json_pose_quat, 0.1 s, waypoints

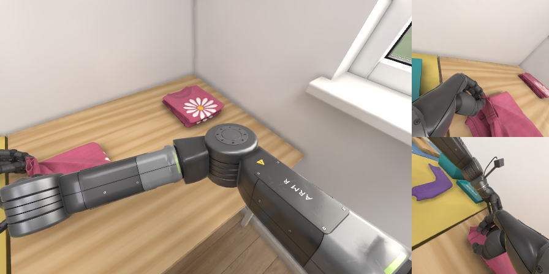R 375 328 53, 6 23 -97, 62 76 22, 26, tips 15 26 124, 21 67 126, 4 68 125, -13 67 122, -28 70 110. L 529 407 52, 19 -87 -46, -96 -26 9, 0, tips 16 -45 122, 21 -59 125, 4 -56 124, -12 -54 122, -28 -56 109. Base. Camera 163 -12 479, 67 -15 -73, -18 -98 3
{"right": {"position": [0.375, 0.328, 0.053], "rotation": [0.009, -0.328, -0.937, -0.118], "gripper": 0.026, "thumb": [0.015, 0.026, 0.124], "index": [0.021, 0.067, 0.126], "middle": [0.004, 0.068, 0.125], "ring": [-0.013, 0.067, 0.122], "little": [-0.028, 0.070, 0.110]}, "left": {"position": [0.529, 0.407, 0.052], "rotation": [0.344, 0.692, -0.504, 0.386], "gripper": 0.000, "thumb": [0.016, -0.045, 0.122], "index": [0.021, -0.059, 0.125], "middle": [0.004, -0.056, 0.124], "ring": [-0.012, -0.054, 0.122], "little": [-0.028, -0.056, 0.109]}, "base": [0.000, 0.000, 0.000]}

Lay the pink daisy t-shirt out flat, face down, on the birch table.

{"right": {"position": [0.374, 0.325, 0.039], "rotation": [0.014, -0.344, -0.931, -0.117], "gripper": 0.025, "index": [0.021, 0.066, 0.125], "little": [-0.028, 0.072, 0.110]}, "left": {"position": [0.529, 0.408, 0.053], "thumb": [0.017, -0.057, 0.117], "index": [0.020, -0.050, 0.122], "middle": [0.004, -0.053, 0.123], "ring": [-0.013, -0.054, 0.122]}}
